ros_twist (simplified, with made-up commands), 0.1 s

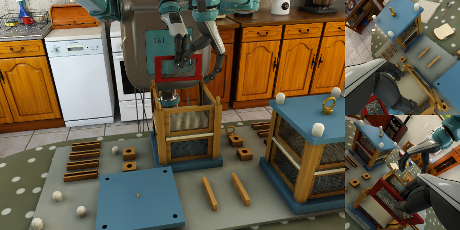R 425 -15 321, -1 -3 -100, 100 7 -1, 4, tips 15 38 125, 21 58 125, 4 57 126. L 576 5 328, 0 -56 -83, 0 -83 56, 70, tips 15 -4 125, 21 -89 126, 4 -89 126. Base. Camera 1287 -175 591, -87 13 -48, 17 99 -3

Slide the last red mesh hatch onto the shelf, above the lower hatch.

right_twist: {linear: {x: 0.004, y: -0.003, z: -0.015}, angular: {x: 0.07, y: -0.02, z: 0.00}}
right_gripper: {position: 0.000}
right_thumb: {thumb_x: 0.000, thumb_y: 0.000, thumb_z: 0.000}
right_index: {index_x: 0.000, index_y: 0.000, index_z: 0.000}
right_middle: {middle_x: 0.000, middle_y: 0.000, middle_z: 0.000}
left_twist: {linear: {x: 0.000, y: 0.000, z: 0.000}, angular: {x: 0.00, y: 0.00, z: 0.00}}
left_gripper: {position: 0.071}
left_thumb: {thumb_x: 0.000, thumb_y: 0.000, thumb_z: 0.000}
left_index: {index_x: 0.000, index_y: 0.000, index_z: 0.000}
left_middle: {middle_x: 0.000, middle_y: 0.000, middle_z: 0.000}
cmd_vel: {linear: {x: 0.000, y: 0.000}, angular: {z: 0.00}}
